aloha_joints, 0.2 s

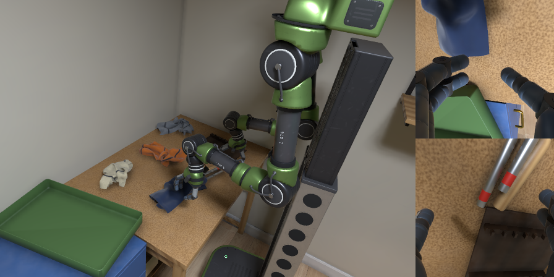R joints 0 -24 107 -4 -112 -7, 269 -229 87, 19 0 -98, 98 10 19, 120, tips 0 -69 146, 12 68 147, -12 69 147. L joints -16 -18 111 -8 -112 -8, 357 161 137, 36 -6 -93, -85 40 -35, 36, tips 0 27 145, 12 -26 146, -12 -26 147. Torso joints 816. Base. Camera 36 956 939, 25 -81 -52, -92 -37 13
[-0.286, -0.306, 1.933, -0.142, -1.949, -0.136, 0.28, 0.000, 0.027, 0.145, 0.012, -0.026, 0.146, -0.012, -0.026, 0.147, 0.007, -0.422, 1.867, -0.072, -1.948, -0.116, 0.95, 0.000, -0.069, 0.146, 0.012, 0.068, 0.147, -0.012, 0.069, 0.147, 0.816, 0.000, 0.000, 0.000]

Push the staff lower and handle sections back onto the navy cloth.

[-0.286, -0.306, 1.933, -0.142, -1.949, -0.136, 0.29, 0.000, 0.027, 0.145, 0.012, -0.026, 0.146, -0.012, -0.026, 0.146, 0.046, -0.415, 1.860, -0.219, -1.953, -0.338, 0.95, 0.000, -0.069, 0.146, 0.012, 0.068, 0.147, -0.012, 0.068, 0.147, 0.816, 0.000, 0.000, 0.000]
